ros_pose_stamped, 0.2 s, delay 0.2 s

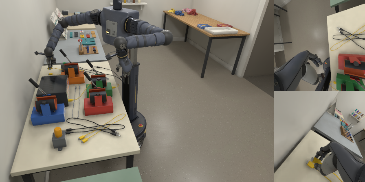R 419 -527 872, 8 -7 -99, -60 -80 0, 12, tips 14 29 124, 25 55 125, 4 56 124, -10 43 56, -22 42 51. L 424 390 1133, -21 -64 -74, 17 -77 62, 27, tips 15 -26 124, 24 -68 126, 6 -68 125, -10 -40 66, -22 -39 60. Base. Camera 1258 1203 1711, -66 -54 -52, -64 76 4
right_pose: {position: {x: 0.4193, y: -0.5269, z: 0.8723}, orientation: {x: 0.946, y: -0.318, z: 0.050, w: 0.018}}
right_gripper: {position: 0.0120}
right_thumb: {thumb_x: 0.0141, thumb_y: 0.0286, thumb_z: 0.1239}
right_index: {index_x: 0.0250, index_y: 0.0548, index_z: 0.1250}
right_middle: {middle_x: 0.0043, middle_y: 0.0563, middle_z: 0.1239}
right_ring: {ring_x: -0.0104, ring_y: 0.0430, ring_z: 0.0561}
right_little: {little_x: -0.0220, little_y: 0.0416, little_z: 0.0510}
left_pose: {position: {x: 0.4241, y: 0.3900, z: 1.1328}, orientation: {x: 0.932, y: 0.043, z: -0.128, w: 0.336}}
left_gripper: {position: 0.0272}
left_thumb: {thumb_x: 0.0148, thumb_y: -0.0257, thumb_z: 0.1244}
left_index: {index_x: 0.0236, index_y: -0.0677, index_z: 0.1256}
left_middle: {middle_x: 0.0061, middle_y: -0.0681, middle_z: 0.1251}
left_ring: {ring_x: -0.0098, ring_y: -0.0404, ring_z: 0.0658}
left_little: {little_x: -0.0216, little_y: -0.0394, little_z: 0.0598}
base: {forward: 0.0000, left: 0.0000, turn_left: 0.000}

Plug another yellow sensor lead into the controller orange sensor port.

right_pose: {position: {x: 0.3789, y: -0.5569, z: 0.8732}, orientation: {x: 0.934, y: -0.354, z: 0.050, w: 0.020}}
right_gripper: {position: 0.0000}
right_thumb: {thumb_x: 0.0183, thumb_y: 0.0578, thumb_z: 0.1127}
right_index: {index_x: 0.0200, index_y: 0.0379, index_z: 0.1170}
right_middle: {middle_x: 0.0048, middle_y: 0.0439, middle_z: 0.1176}
right_ring: {ring_x: -0.0107, ring_y: 0.0425, ring_z: 0.0558}
right_little: {little_x: -0.0213, little_y: 0.0408, little_z: 0.0518}
left_pose: {position: {x: 0.4257, y: 0.3888, z: 1.1325}, orientation: {x: 0.932, y: 0.043, z: -0.128, w: 0.336}}
left_gripper: {position: 0.0275}
left_thumb: {thumb_x: 0.0148, thumb_y: -0.0255, thumb_z: 0.1245}
left_index: {index_x: 0.0234, index_y: -0.0685, index_z: 0.1259}
left_middle: {middle_x: 0.0060, middle_y: -0.0687, middle_z: 0.1257}
left_ring: {ring_x: -0.0097, ring_y: -0.0405, ring_z: 0.0657}
left_little: {little_x: -0.0214, little_y: -0.0394, little_z: 0.0602}
base: {forward: 0.0000, left: 0.0000, turn_left: 0.066}
